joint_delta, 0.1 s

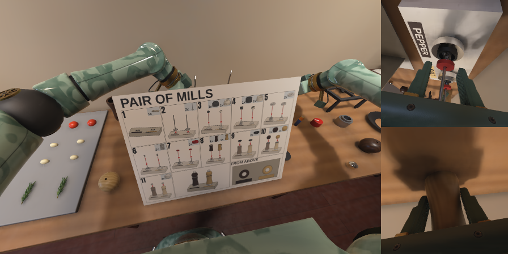R joints 75 70 -70 66 115 -58 -11, 612 -544 36, 59 16 -79, -26 97 1, 51. L joints 94 8 -85 66 128 -74 -23, 560 -94 88, -5 -60 -80, 100 -9 0, 41. Torso joints 282. Base. Head -9 51. Camera 164 -13 432, 62 -10 -77, -16 -99 0

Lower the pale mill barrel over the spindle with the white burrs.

R500499500499499500500490 L500500500499500500500509 B500500500 E500500
